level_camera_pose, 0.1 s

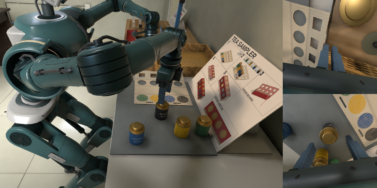R 106 404 554, 0 100 -1, 40 1 92, 72. L 64 445 910, 0 97 -25, -2 25 97, 8. Base. Camera 519, 3 59 81, 100 -5 0
R526601388500600499540501592072 L516611477500597475498525597008 B500500500

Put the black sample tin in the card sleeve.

R526602388500600499540501592072 L516611477501597475498525597000
